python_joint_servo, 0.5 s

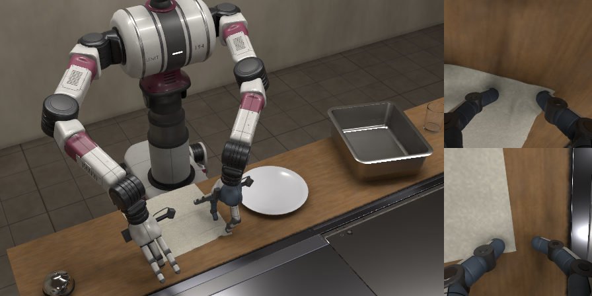R joints 92 39 74 61 103 57 -163, 701 -315 24, 24 17 -96, 97 0 24, 30, tips 0 -24 145, 23 103 129, 0 23 147, -23 101 131. L joints 89 -10 71 34 111 66 51, 653 -86 18, 4 -22 -97, 98 18 0, 43, tips 0 31 145, 23 -102 129, 0 -30 146, -23 -103 129. Torso joints 227. Camera 1728 -637 1231, -70 36 -61, 47 89 -1
right.servo_j([1.597, 0.687, 1.287, 1.064, 1.792, 1.002, -2.842])
right.gripper.move(0.030)
right.move_thumb(0.000, -0.024, 0.145)
right.move_index(0.023, 0.103, 0.129)
right.move_middle(0.000, 0.023, 0.147)
right.move_ring(-0.023, 0.101, 0.131)
left.servo_j([1.555, -0.169, 1.245, 0.598, 1.935, 1.155, 0.885])
left.gripper.move(0.043)
left.move_thumb(0.000, 0.031, 0.145)
left.move_index(0.023, -0.102, 0.129)
left.move_middle(0.000, -0.030, 0.146)
left.move_ring(-0.023, -0.103, 0.129)
torso.move(0.227)

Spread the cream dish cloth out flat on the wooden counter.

right.servo_j([1.639, 0.716, 1.283, 1.123, 1.782, 1.023, -2.809])
right.gripper.move(0.035)
right.move_thumb(0.000, -0.028, 0.145)
right.move_middle(0.000, 0.026, 0.147)
right.move_ring(-0.023, 0.103, 0.128)
left.servo_j([1.606, -0.127, 1.250, 0.703, 1.931, 1.158, 0.917])
left.gripper.move(0.045)
left.move_thumb(0.000, 0.033, 0.145)
left.move_index(0.023, -0.103, 0.129)
left.move_middle(0.000, -0.030, 0.147)
